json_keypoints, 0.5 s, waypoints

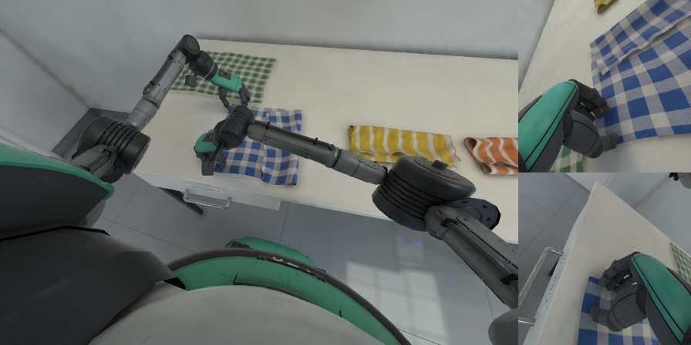R 348 253 798, 1 1 -100, 13 99 1, 34, tips 15 22 124, 21 71 125, 4 71 125, -12 72 122, -27 74 109. L 590 274 801, 0 -2 -100, -30 95 -2, 32, tips 15 -24 124, 21 -71 126, 4 -71 125, -12 -71 122, -28 -73 109. Base. Head 17 54. Camera 129 22 1256, 43 17 -89, 29 -96 -4
{"right": {"points": [347.1, 252.2, 918.1, 344.4, 226.6, 797.8, 351.4, 280.2, 798.4], "thumb": [15.1, 22.1, 124.3], "index": [21.1, 71.3, 125.2], "middle": [3.9, 71.1, 124.9], "ring": [-12.5, 71.8, 121.5], "little": [-27.3, 73.8, 109.1]}, "left": {"points": [589.7, 276.9, 920.8, 582.4, 298.9, 800.3, 598.1, 249.5, 801.4], "thumb": [15.2, -23.7, 124.4], "index": [21.2, -70.5, 125.6], "middle": [4.0, -70.5, 125.2], "ring": [-12.2, -71.2, 121.5], "little": [-27.7, -73.1, 108.9]}, "base": [0.0, 0.0, 0.000], "head": [0.300, 0.950]}

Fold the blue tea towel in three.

{"right": {"points": [347.4, 251.6, 911.3, 344.5, 225.8, 791.0, 351.5, 279.6, 791.6], "thumb": [15.2, 22.0, 124.3], "index": [21.1, 71.7, 125.2], "little": [-27.2, 74.0, 109.1]}, "left": {"points": [589.2, 277.5, 912.1, 581.7, 300.0, 791.6, 597.7, 249.8, 792.7], "thumb": [15.0, -22.8, 124.2], "index": [21.2, -70.1, 125.6], "middle": [4.0, -69.8, 125.1], "ring": [-12.1, -70.7, 121.5], "little": [-27.7, -72.7, 108.9]}, "base": [0.0, -0.1, 0.000]}
